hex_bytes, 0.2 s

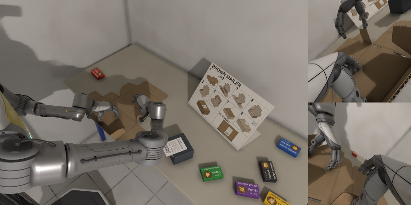R -106 953 835, -22 92 33, -50 -39 77, 84, tips 11 1 134, 25 101 135, 6 102 135, -11 102 131. L -287 1022 816, 2 100 1, -86 2 -51, 85, tips 10 0 134, 25 -101 135, 7 -101 135, -11 -102 131. Base. Camera 1890, -1 73 68, 100 1 0

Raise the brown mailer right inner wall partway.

8096E76B07DE7B985F30E8008008008008008008008008008008008008008008008008008005388007FF7F3800800800800800800800800800800800800
